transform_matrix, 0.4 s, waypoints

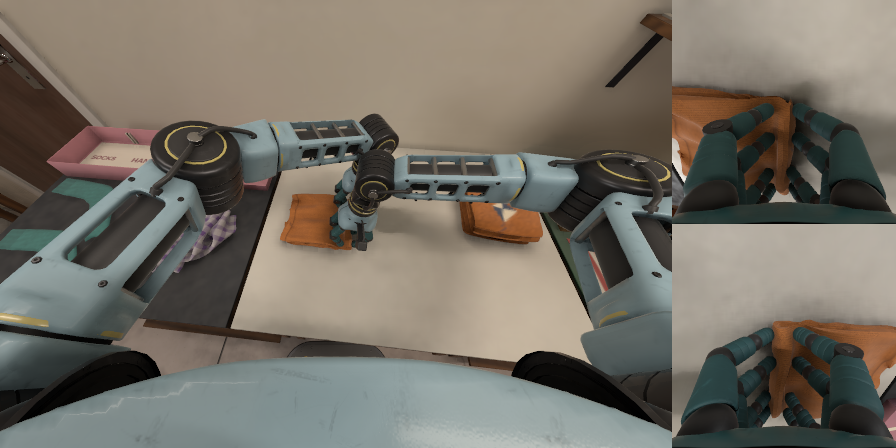R 401 -30 18, 2 17 -98, -1 98 17, 18, tips 18 -18 131, 19 17 131, -19 17 130, -19 -17 131. L 501 -41 19, 1 17 -99, -8 -98 -17, 18, tips 19 16 131, 19 -18 131, -19 -18 131, -19 17 131. Base. Head 0 57. Camera 121 -2 513, 54 0 -84, 0 -100 0
right matrix: -1.000 -0.009 0.021 0.401 -0.005 0.985 0.173 -0.030 -0.022 0.172 -0.985 0.018; gripper: 0.018; thumb: 0.018 -0.018 0.131; index: 0.019 0.017 0.131; middle: -0.019 0.017 0.130; ring: -0.019 -0.017 0.131
left matrix: 0.997 -0.075 0.011 0.501 -0.076 -0.982 0.171 -0.041 -0.002 -0.171 -0.985 0.019; gripper: 0.018; thumb: 0.019 0.016 0.131; index: 0.019 -0.018 0.131; middle: -0.019 -0.018 0.131; ring: -0.019 0.017 0.131
base: 0.000 0.000 0.000
head: 0.001 0.999

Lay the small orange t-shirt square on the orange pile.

right matrix: -1.000 -0.009 0.020 0.402 -0.005 0.979 0.205 -0.025 -0.022 0.205 -0.978 0.015; gripper: 0.000; thumb: 0.018 -0.010 0.132; index: 0.019 0.011 0.131; middle: -0.019 0.011 0.131; ring: -0.019 -0.009 0.131
left matrix: 0.997 -0.074 0.016 0.502 -0.076 -0.975 0.208 -0.036 0.000 -0.209 -0.978 0.016; gripper: 0.000; thumb: 0.019 0.007 0.131; index: 0.019 -0.011 0.131; middle: -0.019 -0.013 0.131; ring: -0.019 0.009 0.131
